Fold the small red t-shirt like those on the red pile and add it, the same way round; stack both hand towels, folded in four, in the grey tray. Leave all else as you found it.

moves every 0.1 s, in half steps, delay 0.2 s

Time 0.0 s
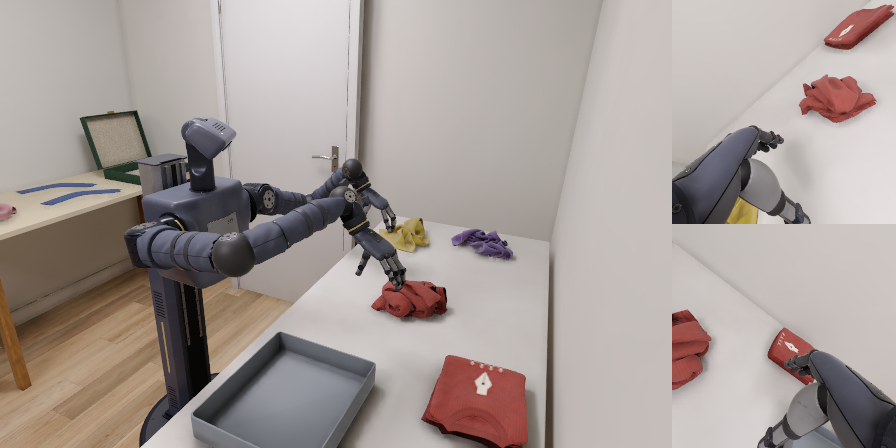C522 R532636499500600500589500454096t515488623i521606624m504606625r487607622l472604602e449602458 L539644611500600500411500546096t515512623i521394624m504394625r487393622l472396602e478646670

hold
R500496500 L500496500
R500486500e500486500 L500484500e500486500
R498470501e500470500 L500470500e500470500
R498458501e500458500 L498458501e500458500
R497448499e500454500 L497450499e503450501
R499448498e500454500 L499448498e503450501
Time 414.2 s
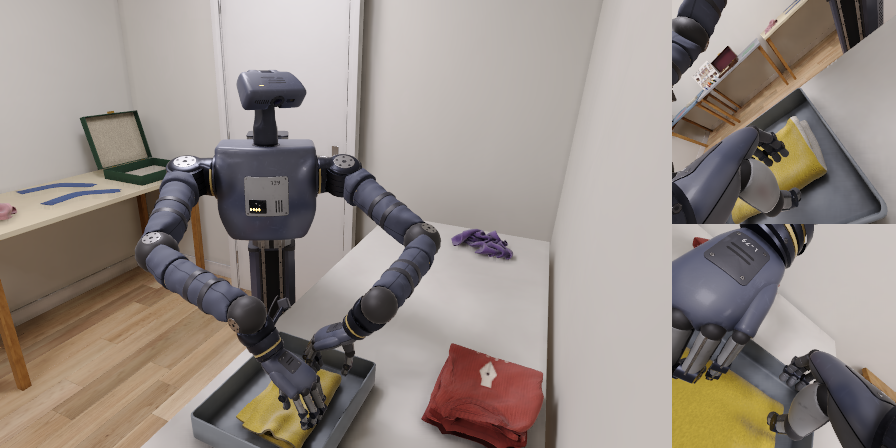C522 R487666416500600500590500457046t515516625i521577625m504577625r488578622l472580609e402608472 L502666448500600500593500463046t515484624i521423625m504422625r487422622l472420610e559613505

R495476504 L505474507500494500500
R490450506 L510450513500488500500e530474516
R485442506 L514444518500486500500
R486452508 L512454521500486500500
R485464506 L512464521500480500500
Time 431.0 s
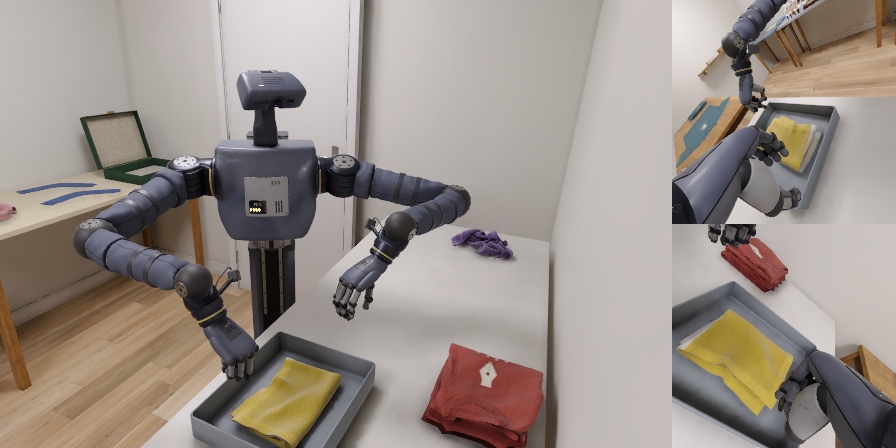C522 R453661432491599505588511454000t521544580i518548625m506543574r490540566l478539560e366604477 L515642472500600500589500546046t515484624i521423625m504422625r487422622l472420610e587597542

R493542503
R495540504
R495536504
R496532501e501506502
R498528501e504506500
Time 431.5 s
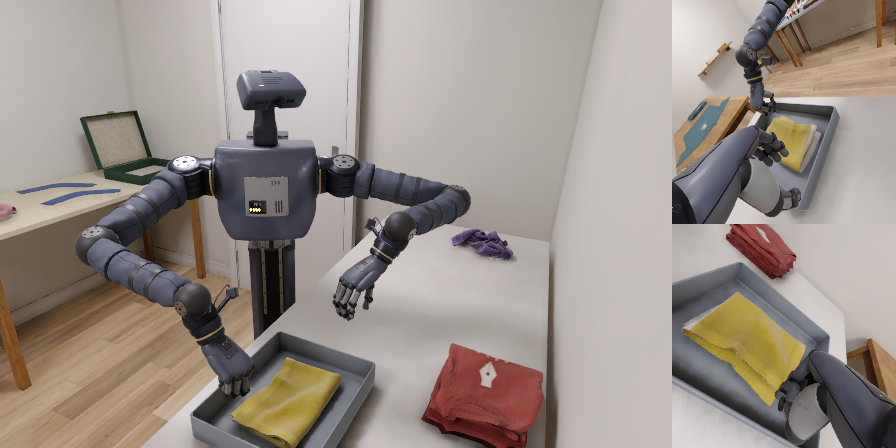C522 R451673433489599506588512454000t521544580i518548625m506543574r490540566l478539560e365610479 L515642472500600500589500546046t515484624i521423625m504422625r487422622l472420610e587597542

R500524500
R500524500
R500520500
R501516502
R500510500
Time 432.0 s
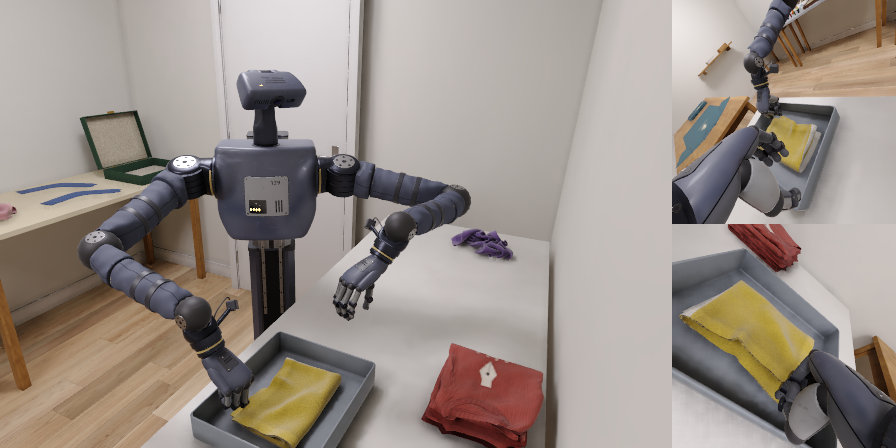C522 R450680433489599506588512454000t521544580i518548625m506543574r490540566l478539560e366612479 L515642472500600500589500546046t515484624i521423625m504422625r487422622l472420610e587597542

hold
hold
hold
R502500495
R503500490
R504500488
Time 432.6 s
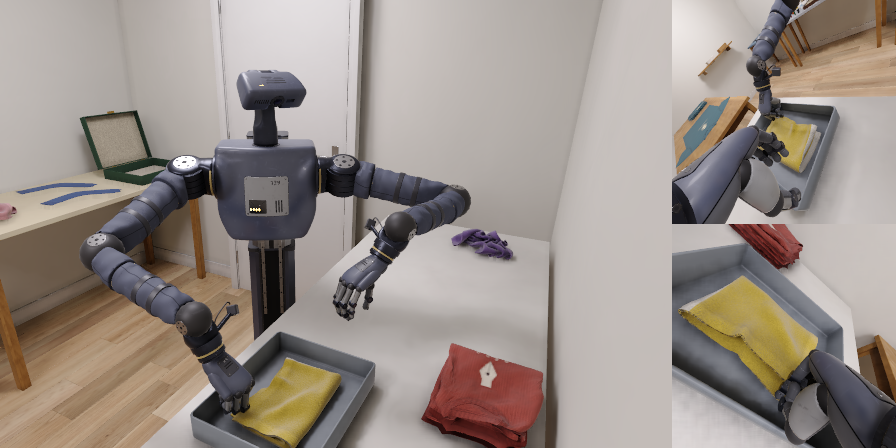C522 R450682433489599506588512454000t521544580i518548625m506543574r490540566l478539560e367613479 L515642472500600500589500546046t515484624i521423625m504422625r487422622l472420610e587597542

R504500488
R504498488
R505498490
R505500490
R503500490
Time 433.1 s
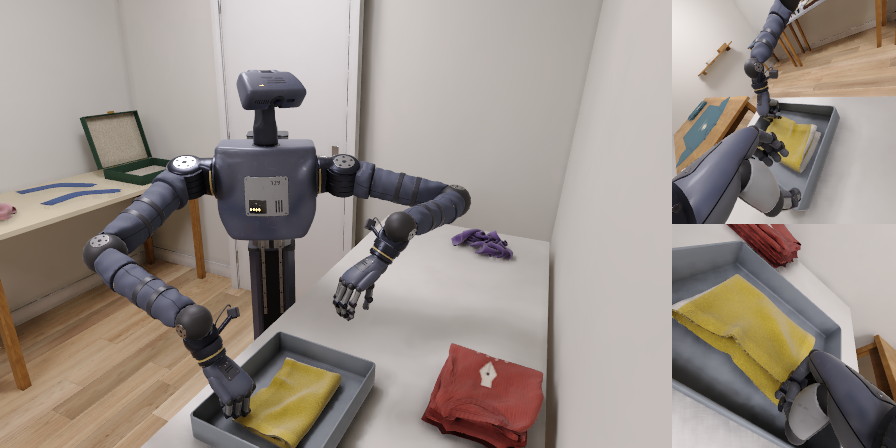C522 R451682430489599506588512454000t521544580i518548625m506543574r490540566l478539560e369613478 L515642472500600500589500546046t515484624i521423625m504422625r487422622l472420610e587597542

R502500493
hold
hold
hold
R498486501
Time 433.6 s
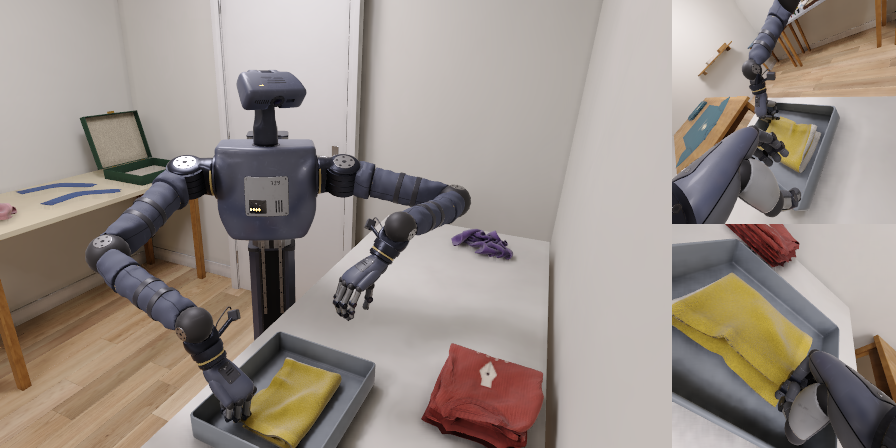C522 R452682428489599506588512454000t521544580i518548625m506543574r490540566l478539560e371613478 L515642472500600500589500546046t515484624i521423625m504422625r487422622l472420610e587597542

R497474503
R499462503
R499454503
R505440502498500494500
R512430504496500489500e478472500
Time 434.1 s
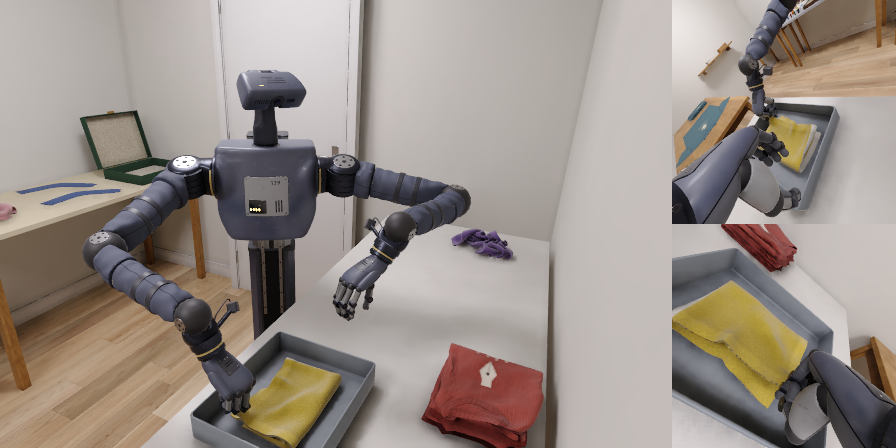C522 R452674429489599505588512454000t521544580i518548625m506543574r490540566l478539560e369610477 L515642472500600500589500546046t515484624i521423625m504422625r487422622l472420610e587597542

R516424502492500486500e480472499
R522424502492500486500e487474499
R526432501496500491500
R527440498
R530448495
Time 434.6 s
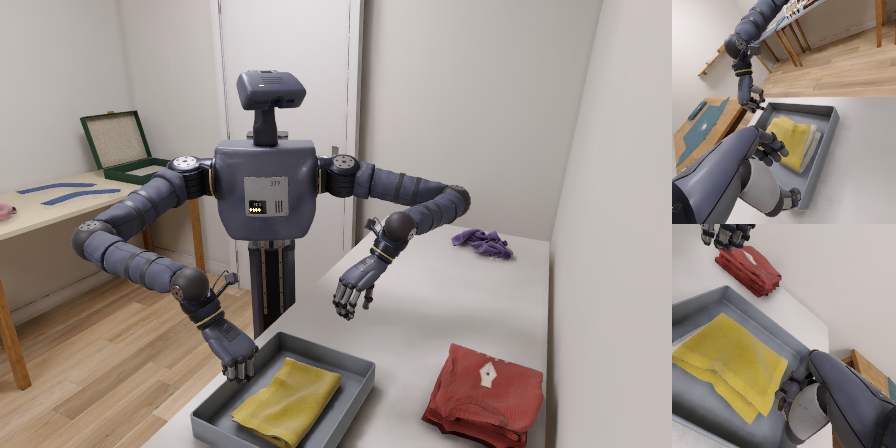C522 R457655429500600500589500454000t521544580i518548625m506543574r490540566l478539560e365603477 L515642472500600500589500546046t515484624i521423625m504422625r487422622l472420610e587597542

R531452492
R533458491
R531464490
R519480495
R507492497
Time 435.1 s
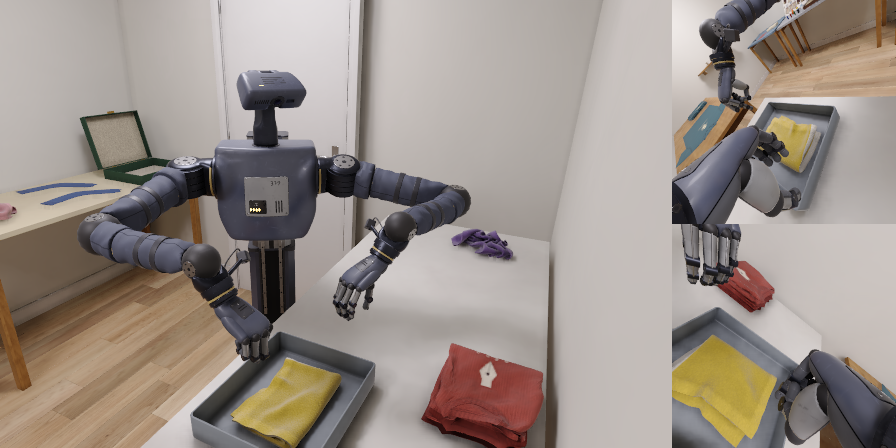C522 R465643427500600501589500454000t521544580i518548625m506543574r490540566l478539560e373598473 L515642472500600500589500546046t515484624i521423625m504422625r487422622l472420610e587597542

hold
hold
hold
Rt500500508i499509502m500500504r500500501
Rt498493527i499522504m499503520r500498513l501498505
Rt496470542i501542503m498523542r498510539l501500526
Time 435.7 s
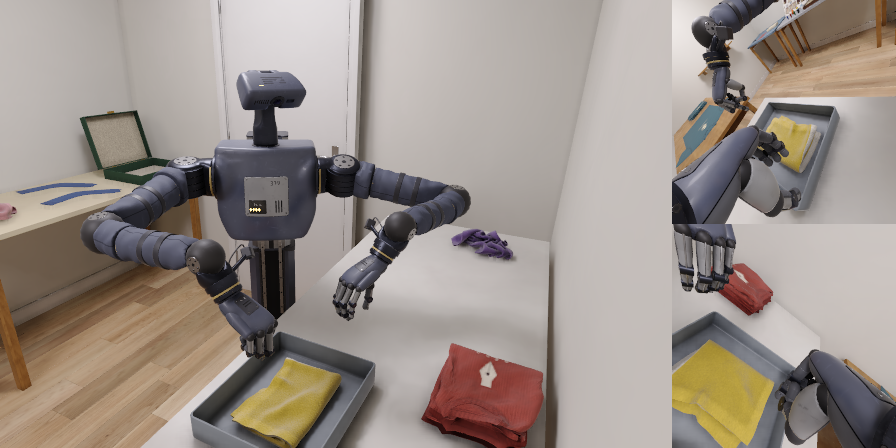C522 R466642427500600500589500454000t521544580i518548625m506543574r490540566l478539560e374597473 L515642472500600500589500546046t515484624i521423625m504422625r487422622l472420610e587597542

Rt495447533i503548499m498555544r497546553l497525546
Rt496452515i504535497m499552528r496564540l492559538
Rt498474501i503521495m500535508r499554515l493560516
Rt499490498m500517500l497540496
Rr501510498l501516494
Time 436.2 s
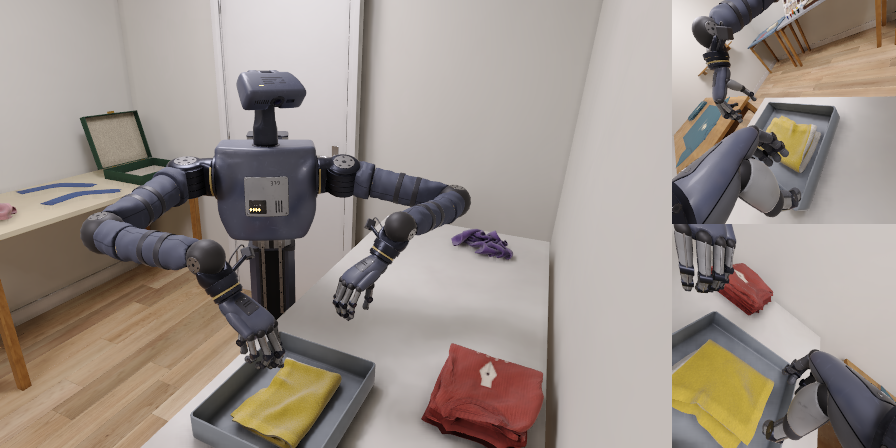C522 R466642427500600500589500454088t516494624i520599626m504594626r487590624l472578610e373597473 L515642472500600500589500546046t515484624i521423625m504422625r487422622l472420610e587597542

Rl501507496
hold
Rl500502499
hold
hold
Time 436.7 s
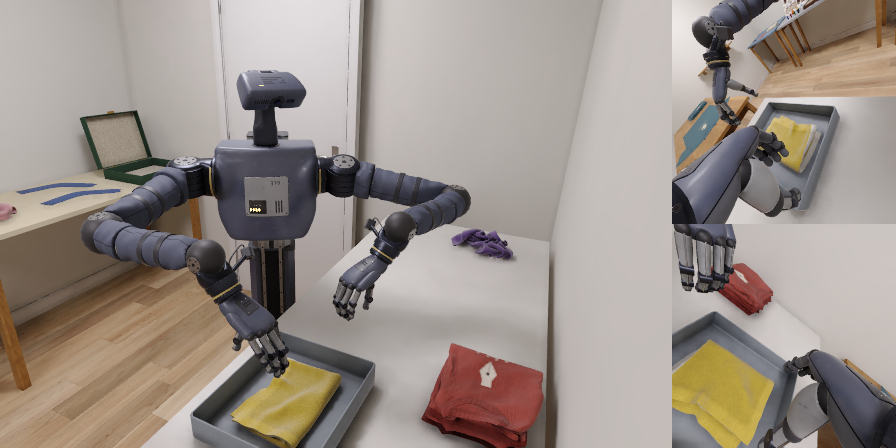C522 R466642427500600500589500454096t515488623i521602625m504606625r487607622l472603603e373597473 L515642472500600500589500546046t515484624i521423625m504422625r487422622l472420610e587597542

hold
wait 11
B499500493
B497500481
B494500465
R494500500 L496498500 B492500452
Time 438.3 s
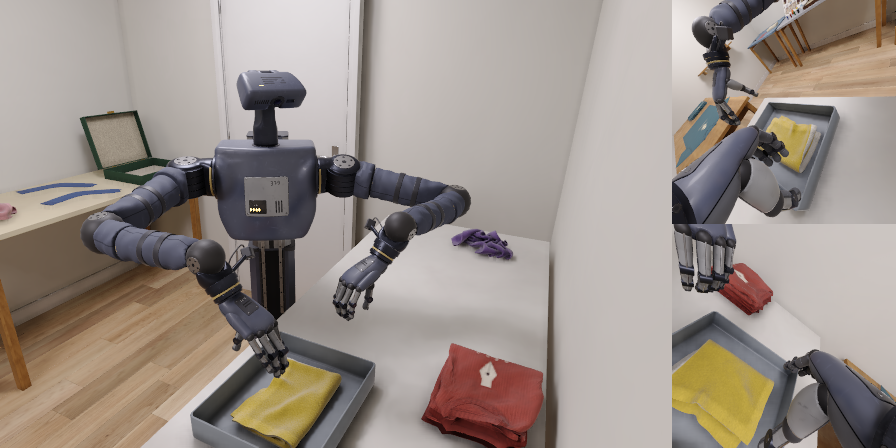C522 R465642427500600501588500453096t515488623i521602625m504606625r487607622l472604602e371597475 L514642471500600500589500545046t515484624i521423625m504422625r487422622l472420610e586597540

L494498500 B490501440
B489501432
R498498501 B488501428
R499498503 B488501427
B488501428
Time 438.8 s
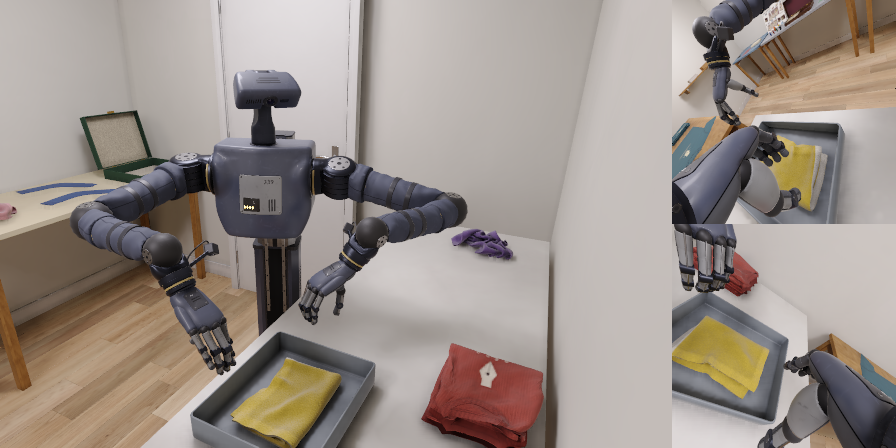C522 R433642432500600501577500436096t515488623i521602625m504606625r487607622l472604602e351597500 L491642465500600500597500526046t515484624i521423625m504422625r487422622l472420610e574598516

R500500500500502500500 B489501431
R500500500 B490501439
B492501449
B494500462
R504500499 B496500476
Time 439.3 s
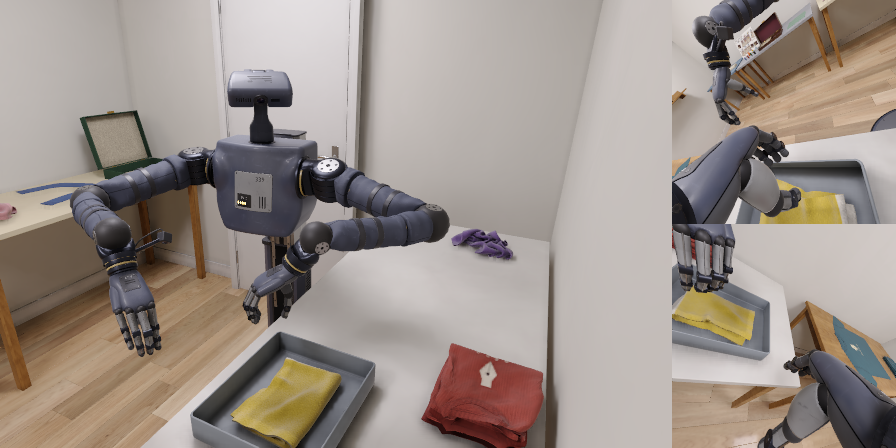C522 R397642447500600500558500418096t515488623i521602625m504606625r487607622l472604602e335597532 L462642464500600500600500501046t515484624i521423625m504422625r487422622l472420610e556598493

L504500499 B497500490
R506500498500498500500 B493500499
R504500499 B484500501
B472500501
L504496509 B460500501
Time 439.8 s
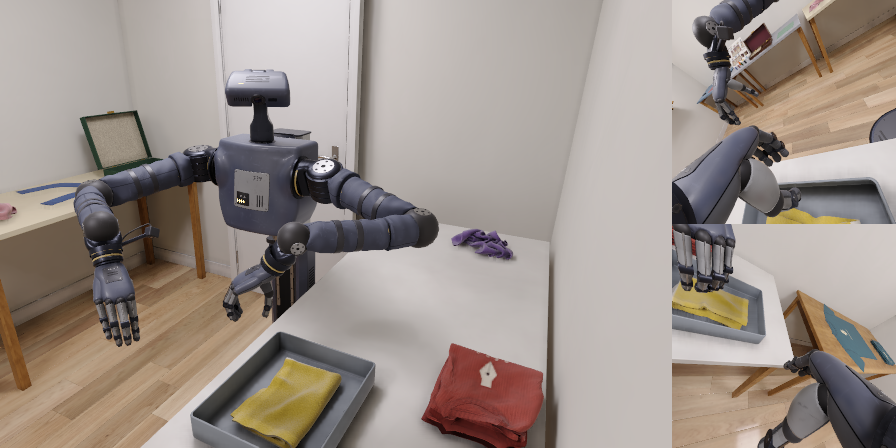C522 R391642452501600501553500415096t515488623i521603625m504606625r487607622l472604602e335597541 L456642466500600500600500494046t515484624i521423625m504422625r487422622l472420610e554597493

L504496509 B450500501
B443500500
B438500500
B435500500
B434500500
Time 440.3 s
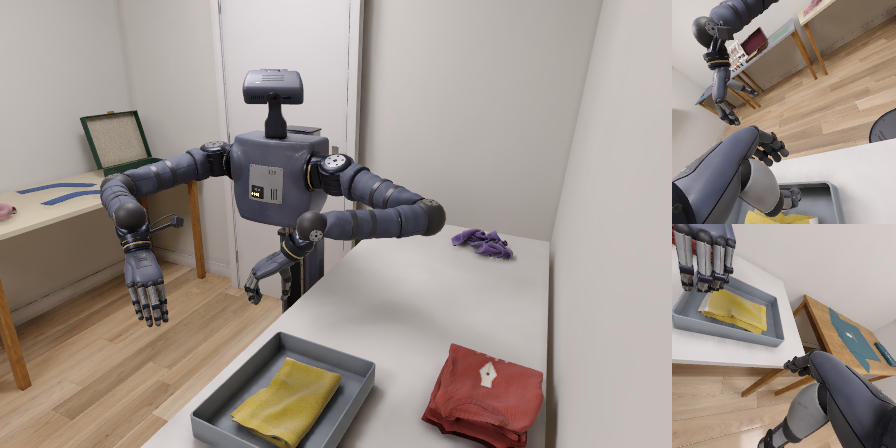C522 R401642475501600500553500415096t515488623i521603625m504606625r487607622l472604602e346597565 L466642490500600500600500495046t515484624i521423625m504422625r487422622l472420610e565597517

B436500500
B441500500
B447500500
B455500500
B465500500
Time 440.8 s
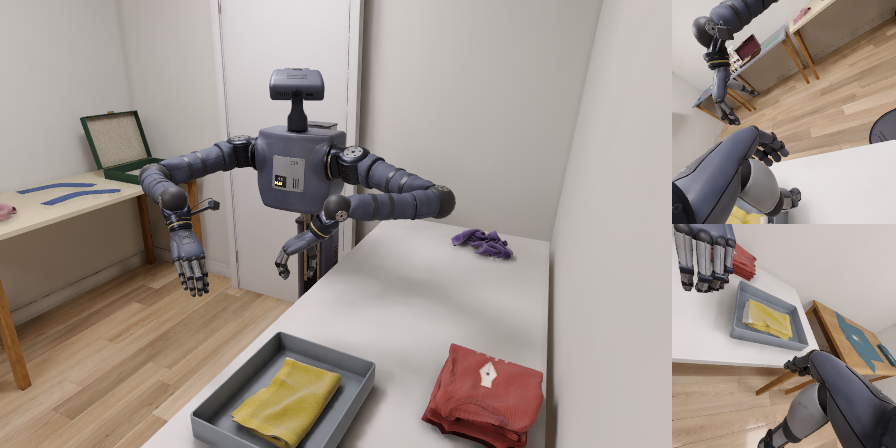C522 R415642507500600500553500415096t515488623i521603625m504606625r487607622l472604602e360597595 L480641521500600500600500495046t515484624i521423625m504422625r487422622l472420610e579597548

B476500500
B488500500
B497500502
B501500506
B501500512
